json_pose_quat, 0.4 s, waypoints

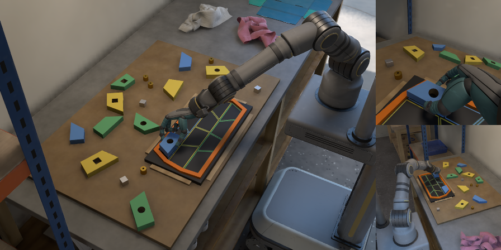R 424 514 898, -1 53 -85, 100 0 -1, 24, tips 13 14 105, 13 63 105, 5 38 53. Base. Camera -46 1262 1798, 35 -63 -69, -87 -49 1
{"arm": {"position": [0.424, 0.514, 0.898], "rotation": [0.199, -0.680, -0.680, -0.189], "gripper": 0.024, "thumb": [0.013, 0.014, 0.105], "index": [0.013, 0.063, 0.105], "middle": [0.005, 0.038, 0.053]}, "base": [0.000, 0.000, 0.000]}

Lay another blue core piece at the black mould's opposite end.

{"arm": {"position": [0.427, 0.515, 0.889], "gripper": 0.023, "thumb": [0.013, 0.013, 0.105], "index": [0.013, 0.065, 0.105]}}
